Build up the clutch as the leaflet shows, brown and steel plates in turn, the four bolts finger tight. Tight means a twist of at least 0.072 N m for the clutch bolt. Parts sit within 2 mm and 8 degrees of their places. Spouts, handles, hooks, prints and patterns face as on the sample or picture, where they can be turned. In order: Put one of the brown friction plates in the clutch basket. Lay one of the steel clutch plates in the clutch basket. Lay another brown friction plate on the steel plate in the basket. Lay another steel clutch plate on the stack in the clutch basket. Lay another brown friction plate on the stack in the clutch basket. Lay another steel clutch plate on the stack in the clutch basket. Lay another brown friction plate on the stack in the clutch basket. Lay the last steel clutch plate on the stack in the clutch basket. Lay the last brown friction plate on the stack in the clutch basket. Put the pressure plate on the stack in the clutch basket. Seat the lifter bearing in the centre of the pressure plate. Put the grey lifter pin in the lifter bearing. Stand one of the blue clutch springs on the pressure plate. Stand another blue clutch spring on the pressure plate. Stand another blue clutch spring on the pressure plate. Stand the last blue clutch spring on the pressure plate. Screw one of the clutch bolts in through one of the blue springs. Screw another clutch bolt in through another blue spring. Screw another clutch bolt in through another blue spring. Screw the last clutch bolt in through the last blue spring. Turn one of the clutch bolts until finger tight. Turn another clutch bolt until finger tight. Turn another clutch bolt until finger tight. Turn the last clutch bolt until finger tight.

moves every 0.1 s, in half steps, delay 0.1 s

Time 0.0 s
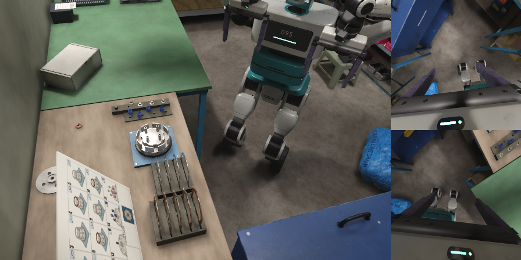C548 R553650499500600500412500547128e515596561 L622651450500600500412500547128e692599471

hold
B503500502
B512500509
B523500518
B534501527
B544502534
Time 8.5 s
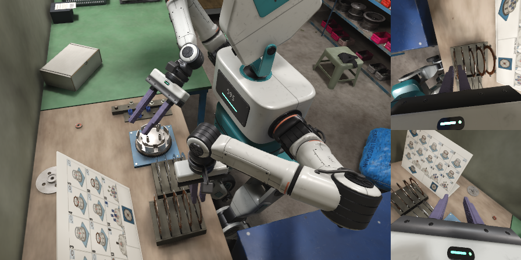C548 R465661395441561447426485565048e488593499 L512687350500600500403500475008e577615313

hold
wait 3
L502490500
R500500498 L502474500
L500444500e508480513
L500418500e507472519
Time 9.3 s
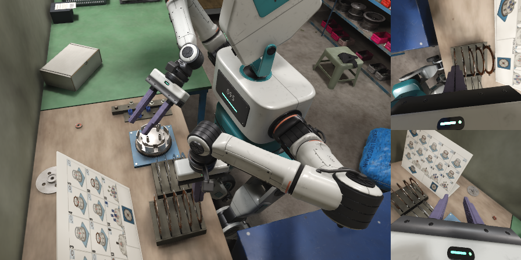C548 R465661394441561447426485565048e488593498 L512684350500600500403500475001e578614313

R498502500 L499402504502500500500e503470520
R498502498 L495402509506498497500e496468523
L487416518511490494500
R498502498 L473436529519484493500
L444464530525482492500
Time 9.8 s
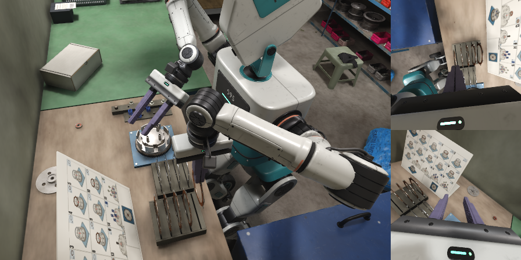C548 R464661394441561447426485565048e487593498 L511660352502600505404503472001e577606319

R498502498 L417486526527480489500
R498502498 L400502523527478489500
R498504498 L396508522525478492500e409512528
L394508520525478492500e408518534
R500502498 L394510520525478492500
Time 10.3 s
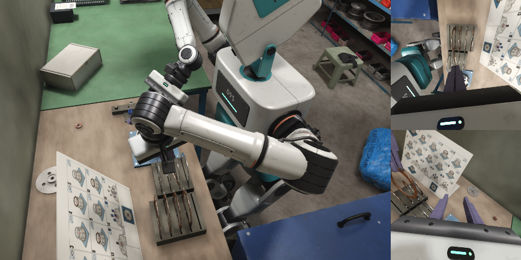C548 R464662394441561447426485565048e487593497 L489655360508595530412521457001e555606326

R498502498 L398512522527478491500
R498502498 L407512526527478493500
L431510534527478493500
R500500498 L456510540527478491500
R500500498 L473510543527478491500
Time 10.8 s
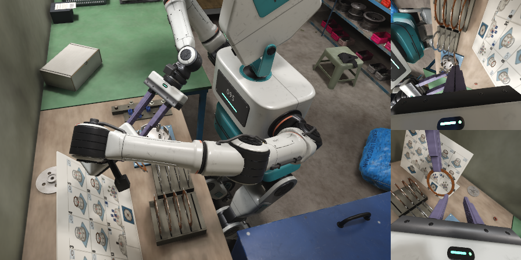C548 R463662393441561447426485565048e487593497 L463657367508583555425541448001e531618336

L482510548527478491500
L489510542525480492500
L492506534519484493500
L496504521511490496500
L497502509
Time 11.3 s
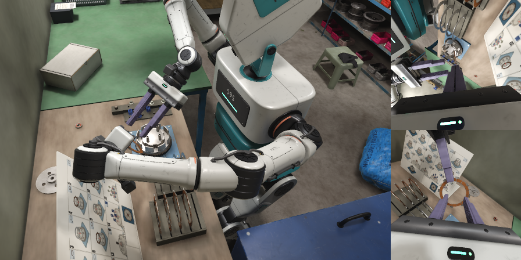C548 R463662393441561447426485565048e487594497 L458660379502568574440560447001e531624331

hold
hold
L500500500
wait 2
R495504497
R490508492
R483516485
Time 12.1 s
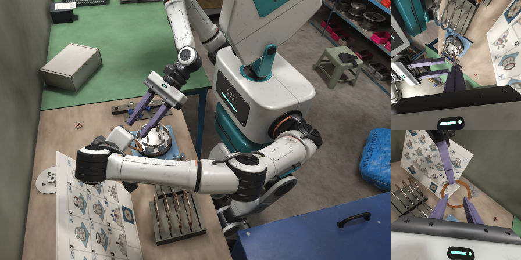C548 R463662393441561447426485565048e486594497 L458660380501566575441561447001e532625330

R476522480e491506473
R476522480e492506475
R485516484500500502500e493508481
R491508493 Le502496502
R498502498500500500519 L500500500502500500500
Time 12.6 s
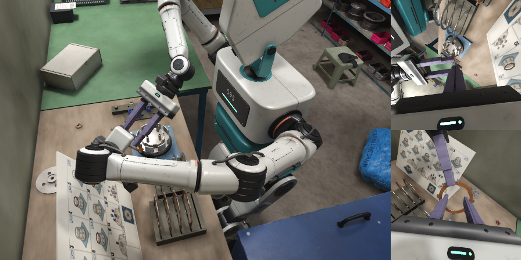C548 R458667388441561447426484565048e484596491 L458660380501566575441561447001e532625330

hold
R500500500
hold
hold
hold
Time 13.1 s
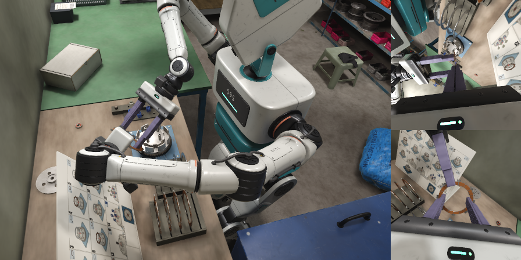C548 R457668388441561447426484565065e483596490 L458660380501566575441561448001e532625331

hold
hold
L500500500500500500519
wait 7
R501502504
R501506508
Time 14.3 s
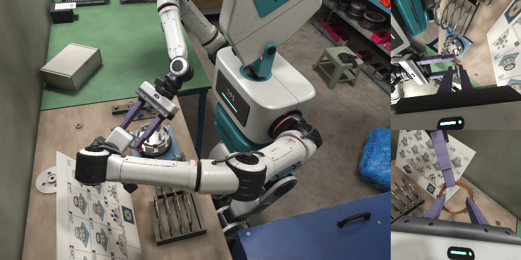C548 R457668388441561447426484565065e483596491 L458660380501566575441561448020e532625331

R503514518503504495500
R505522528506508489500 L504500501498502500500
R510524533507512483500 L514506502490506504500
R514524534510518476500 L527510502485510507500
R516522532511520472500 L539514503479516508500
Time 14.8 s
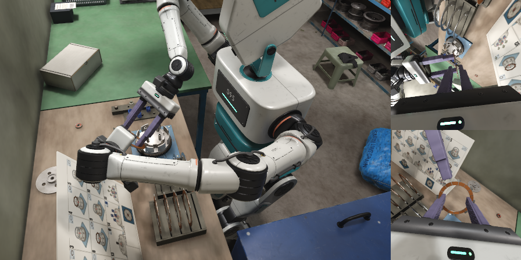C548 R459672394443567453429488569065e483596493 L459661380502568573439559447020e533623330

R516522532511520472500 L545518504473520509500
R516522534511520472500 L550520506471522509500
R516522534513520471500 L552522505471522509500e531462501
R516524534513520471500 L552522505473522509500e531464503
R516524534511520472500 L552520507473522509500e531466503
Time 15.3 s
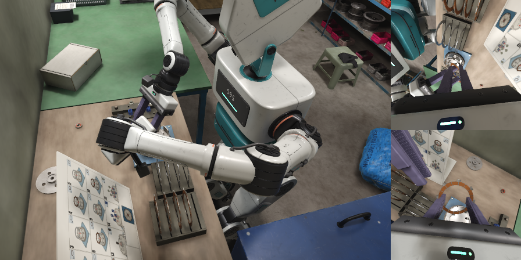C548 R463678403456585471441497581065e481598493 L472666381507584553425540447020e541615329

R516522534511520472500 L554522507471522509500e531468505
R516522534513520471500 L554522507471522511494e532468507
R516522534513520471500 L554524507473522509500e530470507
R516522534511520472500 L554524507473522509500e526470510
R516522532512520474500 L554524507473520509500e527470514
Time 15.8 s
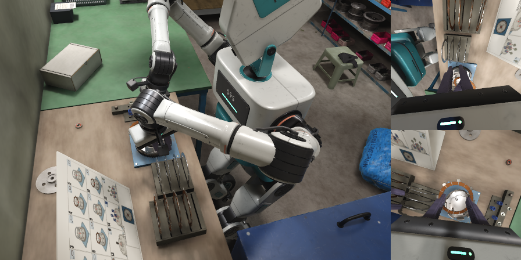C548 R468685412478597489458501591065e477602493 L487672383507596527412518457014e549606330

R513520530512518476500 L554524507473520509500
R510516525509514480500 L548522506475518508500
R507512517506512485500 L538518506481516507500
R506506509505506491500 L525512504489510504500
R503502504502502498500 L513506502494506501500
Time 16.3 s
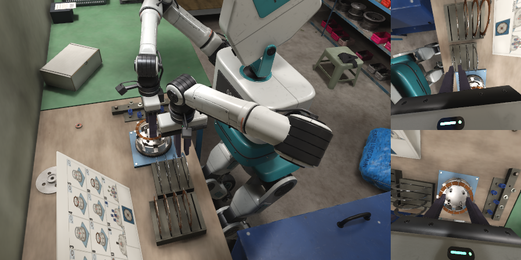C548 R471690420499600499473501596065e473607494 L501679385501600503404501472014e556598334

L506502501
R498500500500500500500 L502500502
Re504494497
hold
hold
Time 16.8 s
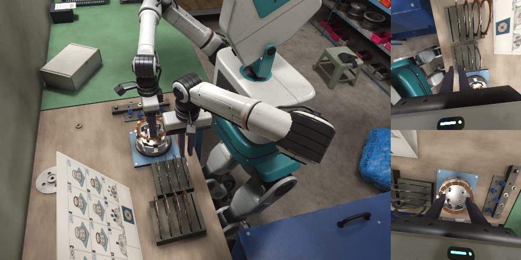C548 R471690420500600500474500596065e473607494 L502680385500600500403500474014e556597335

hold
R502506500 L500506500
R502512500 L500512500
R502524500 L500524500
R502534498500498500500 L500534500
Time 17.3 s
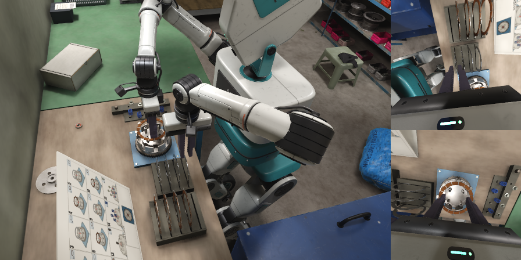C548 R471691420500600500474500596065e473607493 L502681385500600500403500474014e556598335

R500536498 L500534500
R500530500 L500526500
R500518500 L500514500e497496505
R500508500 L500506500e499494506
Le500498502
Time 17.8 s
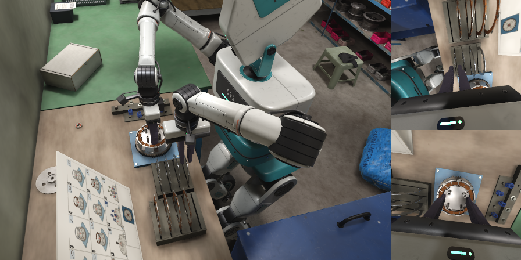C548 R472699420500600500473500596065e471610492 L502688385500600500403500474014e553599335

hold
R500500500500500500490 L500498500500498500486
hold
hold
hold
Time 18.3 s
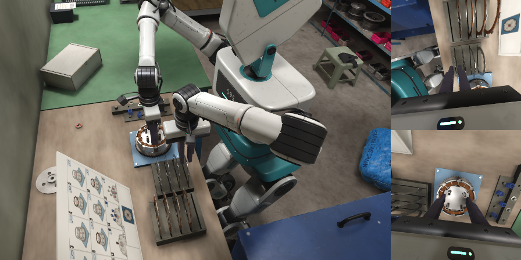C548 R472700420500600500473500596065e471610492 L502688385500600500404500473011e553599335

hold
hold
hold
hold
hold
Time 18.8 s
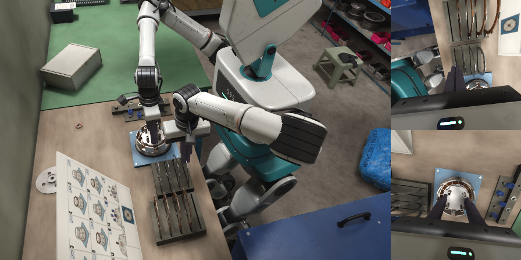C548 R472700420500600500473500596055e471610492 L502688385500600500404500473001e553599335

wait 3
L500498500
R500492500 L500490500
R500478500 L500476500
R498450498497498505500 L500446500
R493426497494496511500e526468522 L500416500
R489412498491492518500e535462528 L500402500
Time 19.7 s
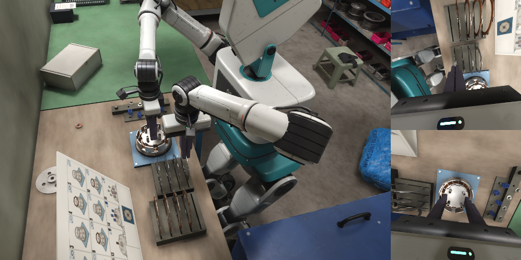C548 R471692419498600498472501596055e472608493 L502679385500600500404500473001e555598335

R487408496488488522494e535466537 L496400499502498500500
R485410494486486525500e533470539 L473412497510492496500
R483416493486486527500e532474535 L448430493517486493500
R485434484486486527500 L422458485523482490500
R488452476486488525500 L405482480527480489500
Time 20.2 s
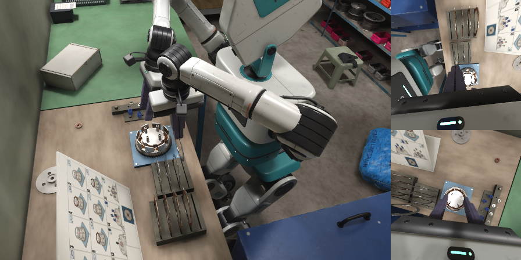C548 R467667418476596484460505591049e482599503 L494656384503599510406506466001e557595337

R488474468486488525500 L399500477527480491500e428540508
R492490463486486525500 L399508479527480491500e425544515
R494498463486488525500 L403508480527478491500e423552521
R494500463486488525500 L408510481525478492500e424558527
R494500463486486525500 L429512488525478492500e441556520
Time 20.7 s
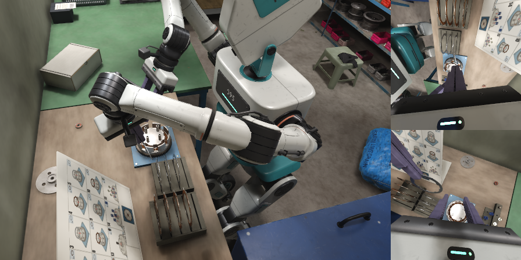C548 R465662409457584468448505585049e486596504 L467655378509592537416527453001e536607341

R493500461486486525500 L455512496527478491500e464546504
R495500460486488527500 L476510500527478491500
R495498460486488525500 L489510504527478491500
R498498464487488520500 L495510507527478493500
R499500468491490518500 L497510507527478493500
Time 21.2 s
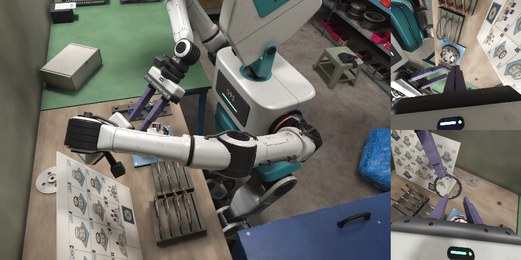C548 R463662398443567452437502577049e487594500 L458658378506579561430547447001e527619340

R500500476494494511500e505494481 L499508506525480492500
R501500484 L501506506521484492500
L501504504511492496500
L500502500504498499500
L498500500502500500500
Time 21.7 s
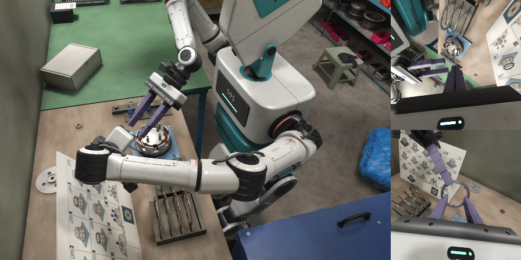C548 R463662393441561448434500575049e488593496 L458660380501566575440560447001e532624331

hold
hold
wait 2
R497504496
R492508491
R483516483
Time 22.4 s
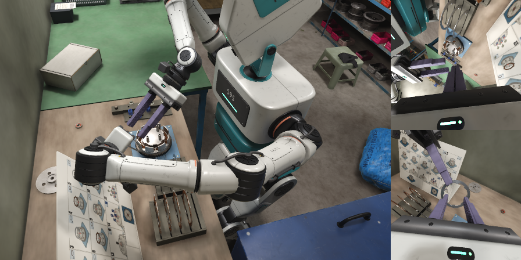C548 R463663392441561448434500575049e487593496 L458660380501566575440561448001e532625331

R478522477
R480522479498500500500
R485514484
R492508491
R497502496500500500514
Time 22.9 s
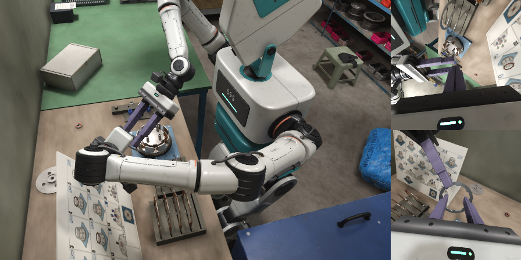C548 R458667388441561447434501575049e484596490 L458660380501566575440561448001e532625331

hold
hold
R500500500
hold
hold
hold
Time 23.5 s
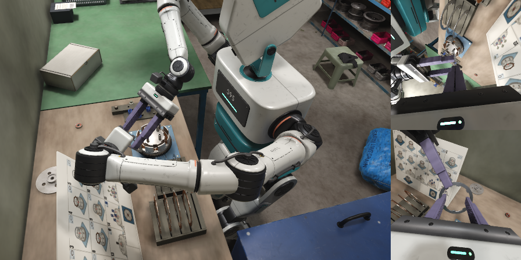C548 R458668387441561447434501575060e484596490 L458660380501566575440561447001e532625331

hold
L500500502500500500519
hold
hold
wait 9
R501502504
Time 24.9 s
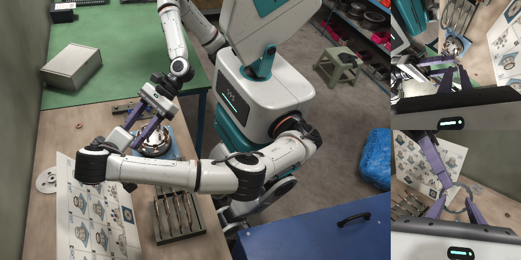C548 R458668387441561447434501575060e484596490 L458660380501566575440561448020e532625331

R500508510
R501516520503502495500
R507522529506506489500 L504502497498500500500
R512524534511510482500 L514506487492506503500
R514524536514514475500 L529508479485512505500
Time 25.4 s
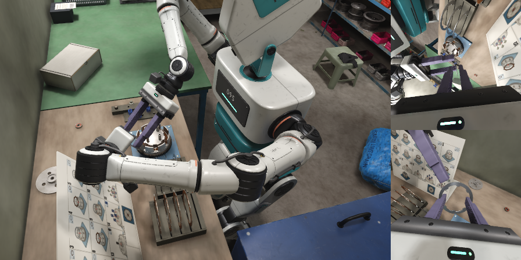C548 R459672393443566451437502577060e483596492 L459661379501567574440560447020e532625330

R516524536515516471500e501500506 L542514471479516508500
R519526537517514469500e497502505 L548518463475520508500
R518524535517514471500e490508504 L554518460471522509500
R516524536515516471500e486512500 L554518462471522509500
R519524537515516471500e486516500 L554520462471522511500
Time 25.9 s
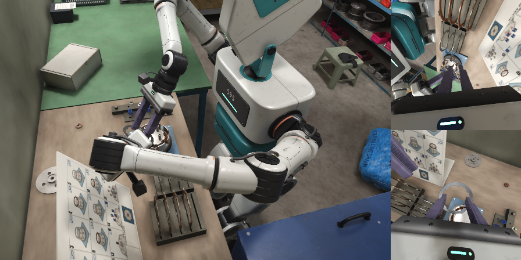C548 R463679403459586470449506586060e482597494 L471665370507582556426542447020e540619327

R517524538517516471500e484516499 L554520462471522511500
R517524538517514471500e483518497 L556522462473522509500
R517526538515514471500e484518499 L557522464473522509494
R517526538515516471500 L557522464471522509500
R516522536516516473500 L557520464471522509500e551482489
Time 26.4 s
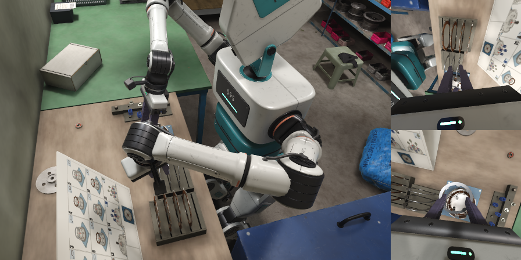C548 R468685413482598489464504593060e478602494 L487671360507595531413520456020e554613321

R513520530514512475500 L557522464471522509500
R510516525511510480500 L557522464473522509500
R507510515508506488500 L551522469477520506500
R503504506503502495500 L542518474481516505500
L528512483487510504500
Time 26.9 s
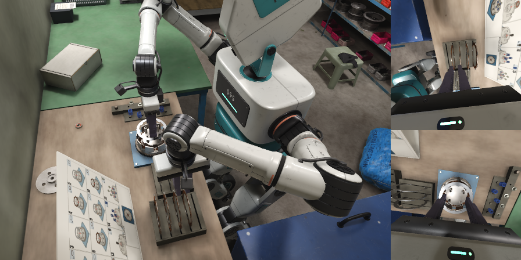C548 R471690420500600500473500596060e473607494 L502677350502600505404503472014e569611317

R500500502 L515506491492504501500
hold
L502500498
hold
hold
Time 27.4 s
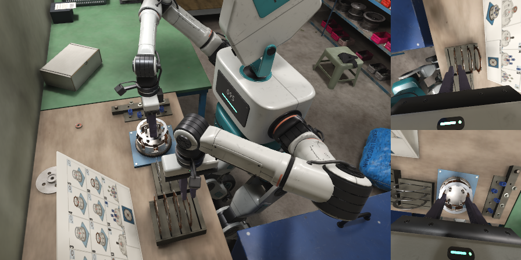C548 R471690420500600499473501596060e473607494 L505678348500600500403500475014e572612316

R500504500 L500506502
R500512500 L500512502
R502526500502502500500 L500524500
R500536500 L500534500e497506496
R500536498 L500534500e497504496
